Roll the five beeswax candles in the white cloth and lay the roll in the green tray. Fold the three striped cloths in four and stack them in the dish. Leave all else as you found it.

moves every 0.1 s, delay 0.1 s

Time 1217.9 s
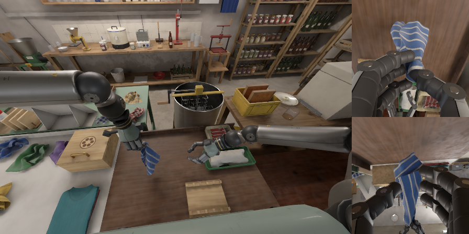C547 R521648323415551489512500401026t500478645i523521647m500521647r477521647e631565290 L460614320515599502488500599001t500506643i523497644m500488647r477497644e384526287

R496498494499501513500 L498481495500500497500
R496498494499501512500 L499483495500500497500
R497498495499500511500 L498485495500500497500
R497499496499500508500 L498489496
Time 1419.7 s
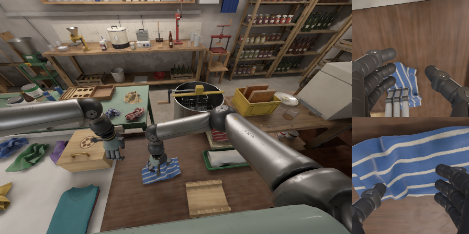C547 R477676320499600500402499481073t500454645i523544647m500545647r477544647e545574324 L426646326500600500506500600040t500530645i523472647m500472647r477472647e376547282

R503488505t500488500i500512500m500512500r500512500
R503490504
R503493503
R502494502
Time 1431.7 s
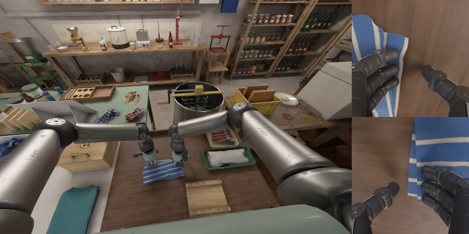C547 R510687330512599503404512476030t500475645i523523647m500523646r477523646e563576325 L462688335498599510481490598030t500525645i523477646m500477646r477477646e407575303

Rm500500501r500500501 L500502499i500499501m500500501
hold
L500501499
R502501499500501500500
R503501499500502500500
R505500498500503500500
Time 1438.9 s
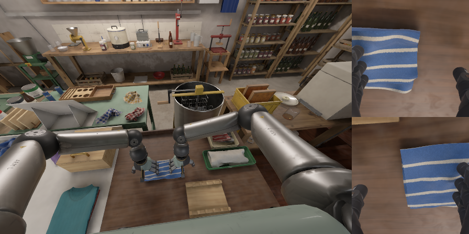C547 R510683320503600501401503488124t500429645i523570647m500570647r477570647e571577324 L456684314496600500401496488124t500571645i523430647m500430647r477430647e396581295

R500505499 L501505499
R500503499 L501503499500500499500
hold
hold
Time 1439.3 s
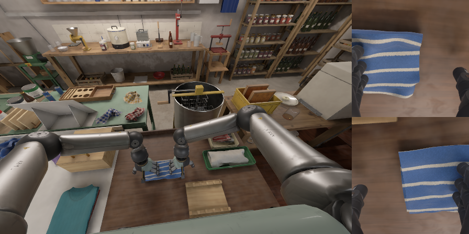C547 R509686319503600501401503488124t500429645i523570647m500570647r477570647e571578323 L456686314497600500401497488124t500571645i523430647m500430647r477430647e396582294

hold
R501500499 L500500499
R501502499 L500501499
R501503499 L500502499
R500502499 L501503499
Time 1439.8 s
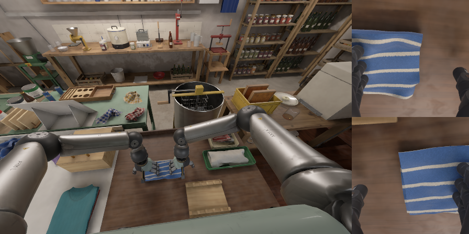C547 R509686319503600501401503488124t500429645i523570647m500570647r477570647e571579323 L456686314497600500401497488124t500571645i523430647m500430647r477430647e396582294

R500502499 L501503499
R501503499 L500502499
R501503500 L500502499
R501503500 L500502499
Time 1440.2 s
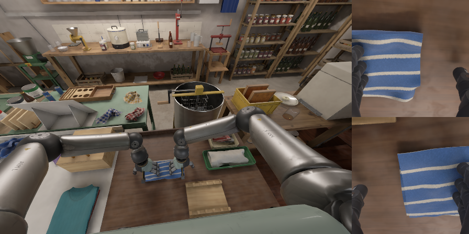C547 R509688319503600501401503488124t500429645i523570646m500570647r477570647e571579323 L456688314497600500401497488124t500571645i523430647m500430647r477430647e396583294

L501502499
R501502499500500499500 L500503500
L500503499
R501503499
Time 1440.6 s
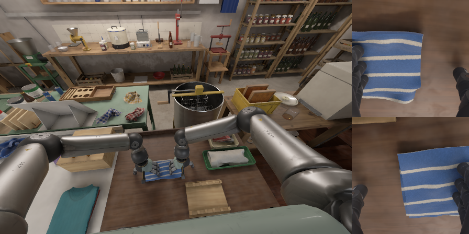C547 R509688320502600500401502488124t500429645i523570646m500570647r477570647e572580323 L456689315498600500401498488124t500571645i523430647m500430647r477430647e396583294

R500503499i500499500 L501502499
R499502499m500499500 L502502500m500500499
R498502499 L503502500
R497503499 L503502499
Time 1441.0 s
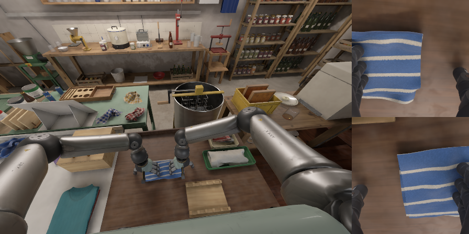C547 R509688320502600500401502488124t500429644i523569646m500570647r477570647e571580323 L457689315498600500401498488123t500571645i523430647m500430647r477430647e396583294

R497502499 L503502499
R497502499 L504502499
R497503499i500501500 L504502499
R497502498m500501500 L504502499
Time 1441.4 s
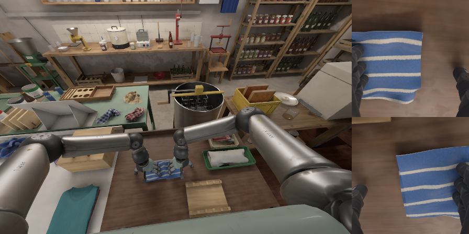C547 R507688320502600500401502488124t500429644i523569646m500569646r477570647e570580323 L458689315498600500401499488124t500572645i523430647m500430646r477430647e397584295

R497502498 L503502499m500499501
R497503498 L503502499
R497503498 L504502499
R497502498 L504503500i500500499
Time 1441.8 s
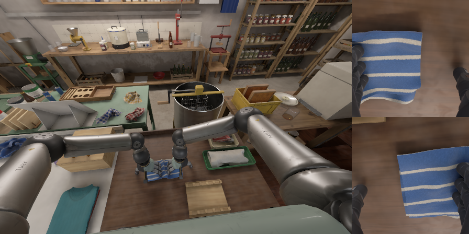C547 R506688320501600500401501488124t500428644i523570646m500570646r477570647e569580323 L459689315499600500401499488125t500572645i523430647m500429647r477430647e398584295

R498502499 Lm500501500
Ri500501500 L501502499
hold
Ri500501501
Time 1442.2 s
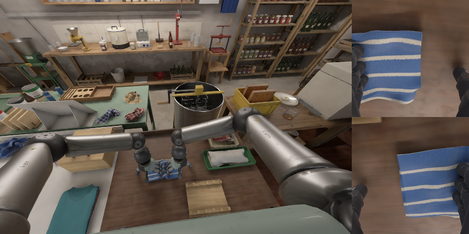C547 R505688319502600500401502488124t500428644i523570646m500570646r477570647e568580324 L460689315499600500401499488124t500572645i523430646m500430647r477430647e399584296

hold
Li500499501
hold
R500501499 L500501499r500499500
R500499499m500500501 L500499499
R501495499 L500495499499500503500m500501500
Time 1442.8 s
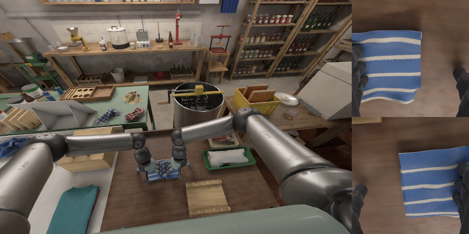C547 R505688319502600500401502488125t500428644i523571647m500570646r477570647e568580324 L460689315498600500401498488124t500572645i523429647m500430647r477430647e399584296

R501491499500500498500i500500499m500499500 L500490499i500501500
R500487499500500498500t500504500i500498499m500496499r500496500 L499485499500500502500t500497500i500503500m500504500r500504500
R499485499t500506500i500495499m500496499r500495500 L497483499500501502500t500493500i500507500m500506500r500507500e499487505
R498487499m500496500r500495500 L494483498t500490500i500509500m500509500r500510500e498482506
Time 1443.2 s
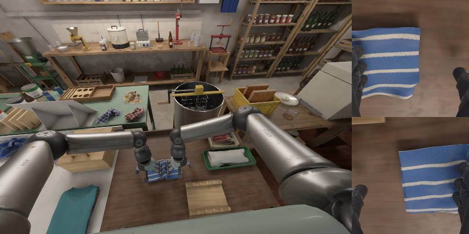C547 R505683319504600500401504488120t500430645i523569647m500568647r477568647e567578324 L460684315496600499401496488120t500570645i523431647m500432647r477431647e399581297

R498491499t500504500i500495500m500495500r500495500 L491485499500502500500t500490500i500510500m500510500r500511500e494480504
R497493499i500496500 L488487499500503500500t500492500i500504500m500504500r500505500
R496494499t500499501i500499500m500499500r500499500 L487487499499503500500i500504500m500505500r500505500
R496494499t500504502i500497501m500498501r500498501 L487487499499503500500t500499500i500499500m500501500r500501500
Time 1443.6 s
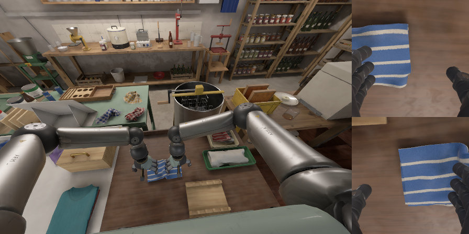C547 R504679319504600500401504488110t500435645i523563646m500563647r477562647e566576325 L455677314495600499400495492101t500560646i523440647m500441647r477441647e395573297

R497494499t500499500i500499500m500499500r500499500 L488487499500504500500t500502500i500503500m500503500r500503500
R496494499t500501500m500499500r500499500 L488487499500504499500t500503500i500501500m500501500r500501500
R496495499t500505500i500497500m500497500r500497500e494492502 L488487499500503499500t500499499i500504500m500502500r500502500e488487494
R496495500500501501500t500501500i500500499m500501500r500501500e493489503 L488487500500503500500t500497500i500501500e491482497
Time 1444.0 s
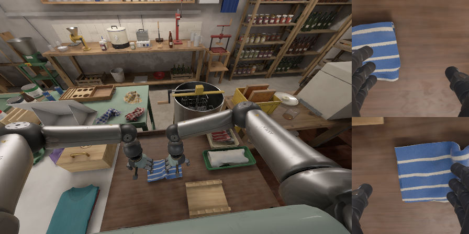C547 R502677319504600500401504488109t500435645i523562647m500562647r477561647e565574325 L450672314496600499400496497100t500561646i523442647m500443647r477443647e389569294

R495495500i500501500e493490503 L488487500500503500500t500490500i500504500m500505500r500505500e492482497
R495496499t500501500i500498500m500498500r500498500e493493502 L488487500500504500500t500498500i500502500m500503500r500503500e490486495
R493496499t500505499i500494500m500493499r500493499 L489487500500504500500t500496500i500505500m500505500r500505500e491490494
R491497499t500509499i500495500m500490499r500491499 L488487501500504500500t500495500i500507500m500507500r500507500e490489493
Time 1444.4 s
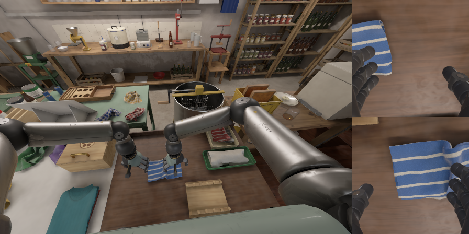C547 R500675319503600500401503489106t500437646i523561647m500561647r477560647e562570326 L444666315497600500400497503091t500555646i523445647m500447647r477447647e385562291

R489498498500500501500t500504499i500495500m500496500r500496500 L488487503500505500500t500491500i500510500m500505500r500505500e491491493
R489499498i500495500m500496500r500497500 L489487503500505500500t500491500i500504500m500505500r500505500e493492494
R489499499t500499500 L490487503499505500500t500493499i500505500m500505500r500505500
R489499499500500501500t500502500r500498500 L489486504500505500500t500504500i500501500m500501500r500501500
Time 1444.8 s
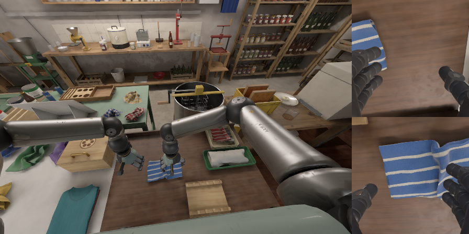C547 R495675319503600500401503489094t500442645i523554646m500554646r477554647e557571326 L439661316497600500401497510078t500548646i523453647m500453647r477453647e381558288

R489499499t500504500 L489487503500505499500t500499500i500504500m500503500r500503500
R489499498i500497500m500498500r500497500 L489487503500505499500t500503500i500501500
R489500499t500501500i500499500m500500501r500499500 L489487503500505500500t500497500i500503500r500503500
R489501499500500501500t500503500i500498500m500498500r500498500 L490487503500505500500t500496500i500505500m500505500r500505500e496489497
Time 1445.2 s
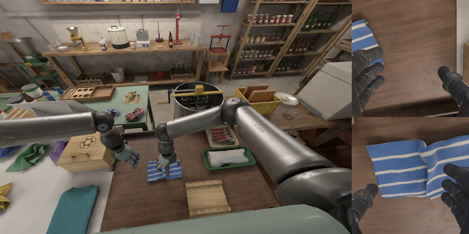C547 R490675318502600500401502489089t500445645i523552646m500552646r477552646e553572326 L433655318498600500402498518076t500549645i523455647m500456647r477456647e377554284

R490503499i500498500m500497500r500498500 L492487503500504500500t500495500m500505500r500505500e497484497
R491506499501500501500t500508500i500496500m500495500r500496500 L494489503500504500500i500505500m500505500r500505500e498485498
R492508498t500502500i500499500m500499500r500499500 L496492502499503500500t500497500
R495509499500500501500m500501500 L497494501500502500500t500496500m500502500
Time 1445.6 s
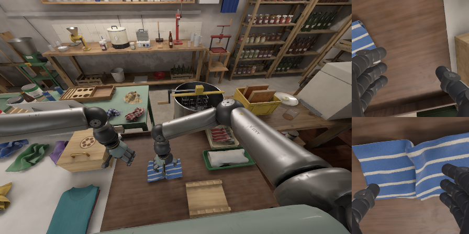C547 R485677318501600500401501489082t500449645i523549646m500549647r477549646e549574325 L430650319499600500403499524067t500545645i523460647m500460647r477461647e376548282

R497507499 L499495501t500496500
R498504499 L500497500500501501500t500499500i500501500r500501500
L501498500t500495500i500504500m500504500r500503500
Lt500499500i500501500m500501500r500501500
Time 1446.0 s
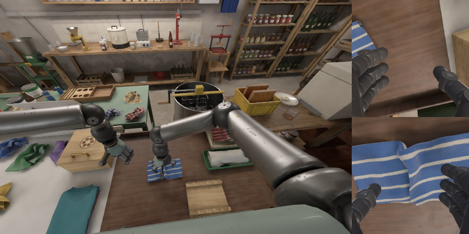C547 R483680318500600500401500489084t500448645i523549646m500550646r477549646e548575324 L429649320498600500403498526063t500542645i523461647m500461647r477462647e376548282

Lt500498500i500501500m500501500r500501500
Li500499500m500499500r500499500
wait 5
R501500499t500501500i500499500m500499500r500499500
R501502499500499501500
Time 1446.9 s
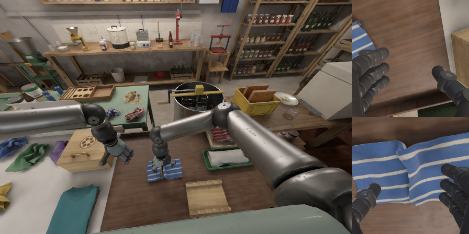C547 R483680318500600500401500489084t500448645i523549646m500550646r477549646e548575324 L429649320498600500403498526060t500540645i523463647m500463647r477462647e376548282

R501505499
R501507499500500501500
R501508499
R501508499500500501500
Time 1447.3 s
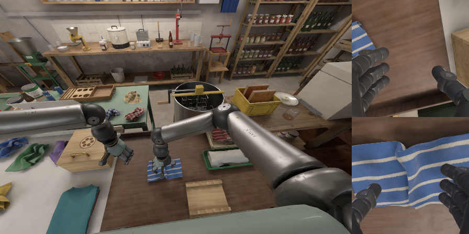C547 R483683318499600500401499488083t500449645i523549646m500549646r477549646e549577324 L429649320498600500403498526060t500540645i523463647m500463647r477462647e376548282

R500508499
R500507499501500501500
R500505499
R501503499500500501500
